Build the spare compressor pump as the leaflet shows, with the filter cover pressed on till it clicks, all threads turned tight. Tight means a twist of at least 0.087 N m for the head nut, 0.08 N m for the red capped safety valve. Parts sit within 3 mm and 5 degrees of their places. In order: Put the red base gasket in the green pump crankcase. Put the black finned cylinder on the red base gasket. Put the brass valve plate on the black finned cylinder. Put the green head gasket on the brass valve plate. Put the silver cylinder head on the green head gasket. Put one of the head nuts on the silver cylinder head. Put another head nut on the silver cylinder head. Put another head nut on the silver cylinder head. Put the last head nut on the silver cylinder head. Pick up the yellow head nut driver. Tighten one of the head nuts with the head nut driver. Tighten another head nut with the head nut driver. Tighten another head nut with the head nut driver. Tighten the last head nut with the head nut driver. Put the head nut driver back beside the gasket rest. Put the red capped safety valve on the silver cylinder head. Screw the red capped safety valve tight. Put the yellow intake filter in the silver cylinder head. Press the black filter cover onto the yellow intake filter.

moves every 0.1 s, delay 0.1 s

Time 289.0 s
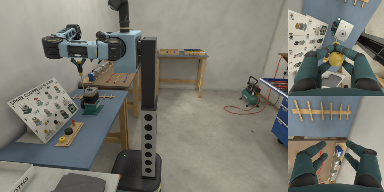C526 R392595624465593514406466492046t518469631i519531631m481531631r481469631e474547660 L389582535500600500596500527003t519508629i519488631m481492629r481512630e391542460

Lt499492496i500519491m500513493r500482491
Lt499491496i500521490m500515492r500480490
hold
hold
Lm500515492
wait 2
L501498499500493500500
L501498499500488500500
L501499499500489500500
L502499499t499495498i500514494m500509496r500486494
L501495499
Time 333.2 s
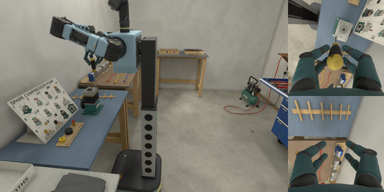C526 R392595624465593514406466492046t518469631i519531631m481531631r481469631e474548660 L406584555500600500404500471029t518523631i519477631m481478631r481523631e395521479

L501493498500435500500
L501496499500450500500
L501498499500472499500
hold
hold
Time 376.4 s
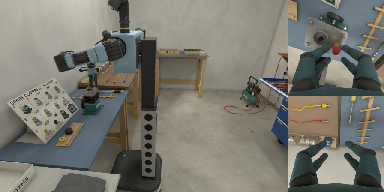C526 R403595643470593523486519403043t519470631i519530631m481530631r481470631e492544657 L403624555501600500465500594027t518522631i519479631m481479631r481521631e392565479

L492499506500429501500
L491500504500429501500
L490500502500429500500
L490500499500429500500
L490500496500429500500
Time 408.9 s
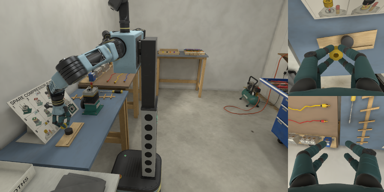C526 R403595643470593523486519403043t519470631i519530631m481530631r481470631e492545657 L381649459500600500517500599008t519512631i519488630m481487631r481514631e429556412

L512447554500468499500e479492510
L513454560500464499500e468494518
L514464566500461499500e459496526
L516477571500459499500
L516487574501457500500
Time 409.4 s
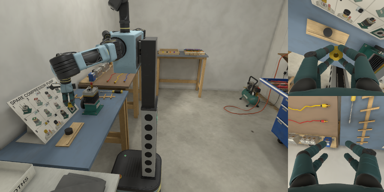C526 R403595643470593523486519403043t519470631i519530631m481530631r481470631e491545657 L386627484500600499466500594008t519512631i519488630m481487631r481514631e419554418

L517493575501457500500
L517494575501457500500
L516493573501459500500e463510564
L516493570501462500500e470507566
L514492562501467500500
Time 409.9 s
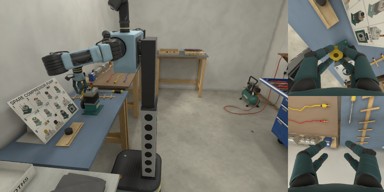C526 R403595643470593523486519403043t519470631i519530631m481530631r481470631e492544657 L392623514500600499419501559008t519512631i519488630m481487631r481514631e398558442

L512493552501472500500
L509495539501478500500
L507498527501484500500t499497499i500503499
L504501514
L502503505
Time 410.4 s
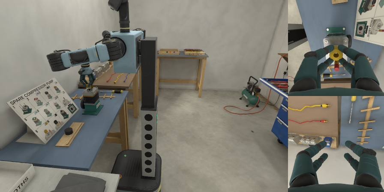C526 R403595643470593523486519403043t519470631i519530631m481530631r481470631e492544657 L397620541500600499401501515008t519512631i519488630m481487631r481514631e391560465

L501504500501499501500
L501504499t500498499i500502499m500504498r500495498
hold
L501502499
Li500503499m500505498
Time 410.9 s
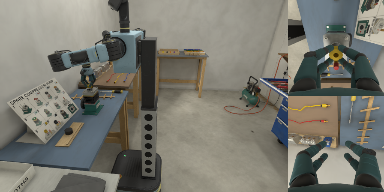C526 R403595643470593523486519403043t519470631i519530631m481530631r481470631e492544657 L398622542500600500401500512009t519512631i519487631m481486631r481514631e391561466

hold
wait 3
L500500498
L500500497
hold
hold
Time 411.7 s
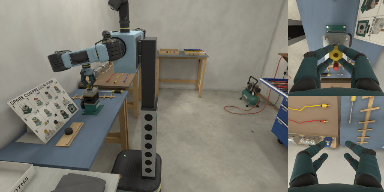C526 R403595643470593523486519403043t519470631i519530631m481530631r481470631e492544657 L397622542500600500401500512009t519512631i519487631m481486631r481513631e391561466

hold
L501502499
L500505499500500499500
L500507499
L500507499
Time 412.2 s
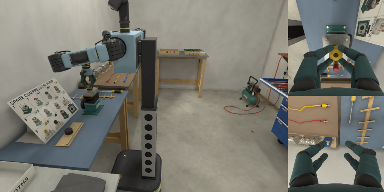C526 R403595643470593523486519403043t519470631i519530631m481530631r481470631e492544657 L397623542500600500401500512009t519512631i519487631m481486631r481513631e391561466

L501506499
L501506499
L501506499
L501506499
L501504499
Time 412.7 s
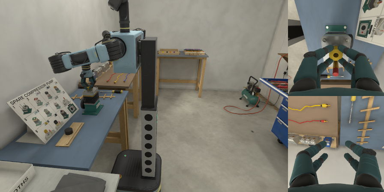C526 R403595643470593523486519403043t519470631i519530631m481530631r481470631e492544657 L397626542501600500401501512009t519512631i519487631m481486631r481513631e391563466

hold
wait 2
Lt500499500i500502500m500503499r500498499
Lt500499500i500501500m500499500r500499500
Lt500502500i500498500m500498500r500502500
Lt500504500i500496500m500496500r500504500
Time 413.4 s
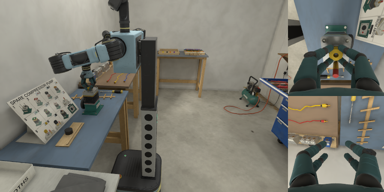C526 R403595643470593523486519403043t519470631i519530631m481530631r481470631e492544657 L397627542501600500401501512009t519512631i519486631m481485631r481514631e391563466

Lt500510500i500491500m500491500r500509500
Lt500510500i500492500r500509500
Lt500506500m500496500r500505500
hold
hold
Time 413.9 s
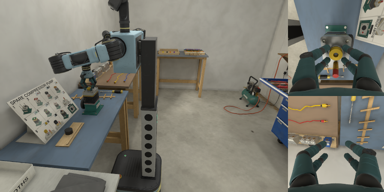C526 R403595643470593523486519403043t519470631i519530631m481530631r481470631e492544657 L397627542501600500401501512029t519523631i519478631m481477631r481523631e392563466

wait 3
L501496499
L501492499
L501487497501498501500
L500484494503493503500
L499484490506486505500
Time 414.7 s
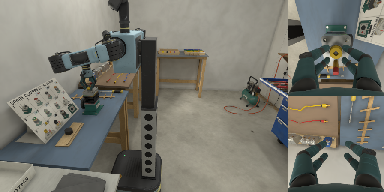C526 R403595643470593523486519403043t519470631i519530631m481530631r481470631e492544657 L397625542500600500401500511030t519523631i519477631m481477631r481523631e391562466

L498487485509478507500
L497492475511470508500
L494494462513463508500
L490495448511460505500
L487497437507461502500
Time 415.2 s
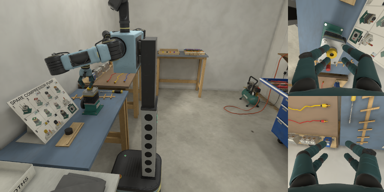C526 R403595643470593522486519403043t519470631i519530631m481530631r481470631e492544657 L395620534487599512404491474030t519523631i519477631m481477631r481523631e395562451

L485501431503464498500e537491440
L485508429500467496500
L485517430499470494500
L485529434498473493500
L486539439498475493500
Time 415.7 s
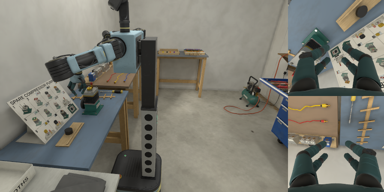C526 R403595643470593522486519403043t519470631i519530631m481530631r481470631e492544657 L389621504483598510432495427030t519523631i519477631m481477631r481523631e412559424

L487548445498477492500
L489552450498479492500
L490553454498481492500
L492550459498483493500
L493544465498485494500
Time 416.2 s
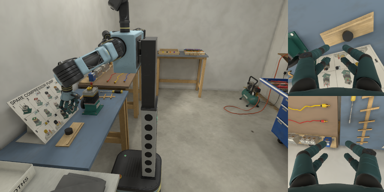C526 R403595643470593523486519403043t519470631i519530631m481530631r481470631e492544657 L383642479494600503461500408030t519523631i519477631m481477631r481523631e423561416

L494535473498489496500
L496527482499492498500e495506505
L498519490499496499500
L500512496
L501507499
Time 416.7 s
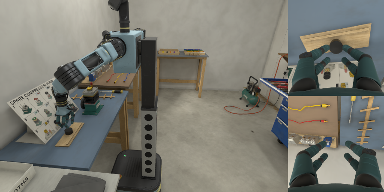C526 R403595643470593523486519403043t519470631i519530631m481530631r481470631e492544657 L380658468500600500477500403030t519523631i519477631m481477631r481523631e423565417

L501504500
L501502500
L501502500
hold
hold
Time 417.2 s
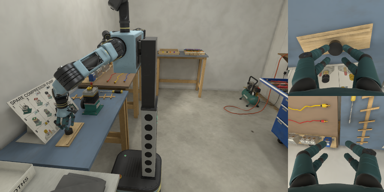C526 R403595643470593523486519403043t519470631i519530631m481530631r481470631e492544657 L380661468500600500478500403030t519523631i519477631m481477631r481523631e422566418

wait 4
L501500500
hold
hold
L501506501
L501513501500499500500
L502517501
L502517501
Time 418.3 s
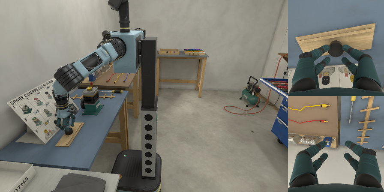C526 R403595643470593523486519403043t519470631i519530631m481530631r481470631e492544657 L380663468500600500478500402030t519523631i519477631m481477631r481523631e422567419

L501513500
L501510500
L501507499t499499500i500501500
hold
hold
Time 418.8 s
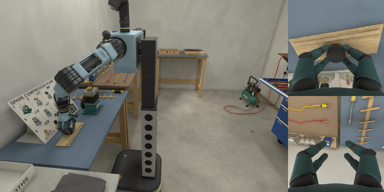C526 R403595643470593523486519403043t519470631i519530631m481530631r481470631e492544657 L381669468500600500478500402031t519524631i519476631m481477631r481524631e420569420

hold
Lt500497500i500505499m500504500r500496500
Lt500491497i500515495m500514496r500486496
Lt500484494i500525490m500524490r500476490
Lt500479491i500532485m500531485r500469485
L501499500
L501495500t500481493
L501491500
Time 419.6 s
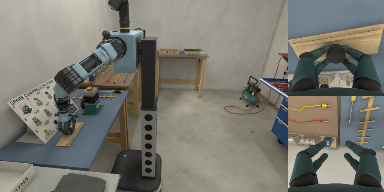C526 R403595643470593523486519403043t519470631i519530631m481530631r481470631e492544657 L381669468500600500478500402025t519520630i519479630m481479630r481521630e420570420

L501484500t499482493
L501481500
L501485499
hold
L500497500
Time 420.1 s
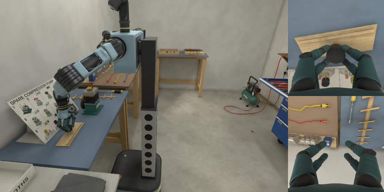C526 R403595643470593523486519403043t519470631i519530631m481530631r481470631e492544657 L381663468500600500478500402025t519520630i519479630m481479630r481521630e422567418

L500499500
hold
L501498501500501500500
L502491505500503500500
L504482512500506500500
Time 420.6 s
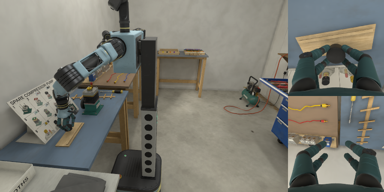C526 R403595643470593523486519403043t519470631i519530631m481530631r481470631e492544657 L381662468500600500478500402025t519520630i519479630m481479630r481521630e422567418

L505471519500510500500
L507461525500513500500
L508452531500516500500e491486502
L510446537500518500500e487486505
L511443541500520500500
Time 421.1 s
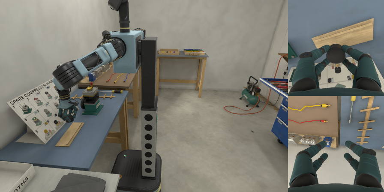C526 R403595643470593523486519403043t519470631i519530631m481530631r481470631e492544657 L382651476500600500465500406025t519520630i519479630m481479630r481521630e421563418

L512443545500522499500
L513448550500523499500
L514455556500524499500
L515465563500525499500
L517475567501526500500e460499552
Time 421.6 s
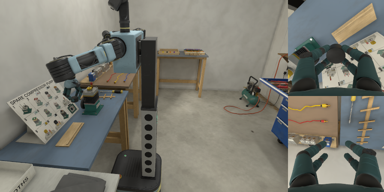C526 R403595643470593523486519403043t519470631i519530631m481530631r481470631e492544657 L387625498500600500434499425025t519520630i519479630m481479630r481521630e410560426

L518485570501526500500e462500561
L518493570501527500500
L518497568500531500500
L516498563501535500500
L512499544501537500500
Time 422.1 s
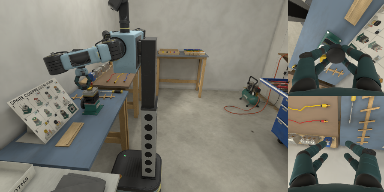C526 R403595643470593523486519403043t519470631i519530631m481530631r481470631e492545657 L394618529500600499409500458025t519520630i519479630m481479630r481521630e393560453

L507500524501536500500
L503501508501530500500
L501502501501522500500
L501503499501512500500i501531486m501530486r501471487
L501504499501505500500i501531486m501530486r501471487
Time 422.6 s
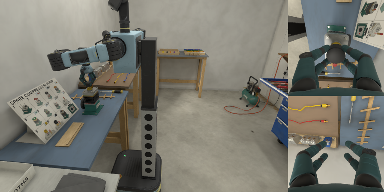C526 R403595643470593523486519403043t519470631i519530631m481530631r481470631e492545657 L397618542500600499400500505025t519520630i519479630m481479630r481521630e391560466

L501504499i501530486m501530486r501471487
L501504499t499482494i501530486m501530486r501471487
Li501530486m501530486r501471487
Li501530486m501530486r501471487
L500501499t499482493i501530486m501529486r501471486
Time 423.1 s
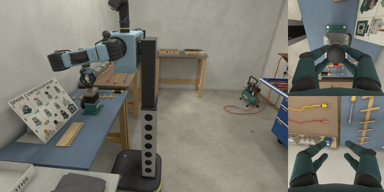C526 R403595643470593523486519403043t519470631i519530631m481530631r481470631e492545657 L397620542500600500401500512025t519521630i519479630m481479630r481521630e391560465

Li502530486m502529486r502471486
Li502530486m502529486r502471486
Li502530486m502529486r502471486
Li502530486m502529486r502471486
Li502530486m502529486r502471486
Li502530486m502529486r502471486
Li502530486m502529486r502471486
Li502530486m502530486r502471486
L501500498i502530486m502530486r502471486
Li502530486m502529486r502471486
Li502530486m502529486r502471486
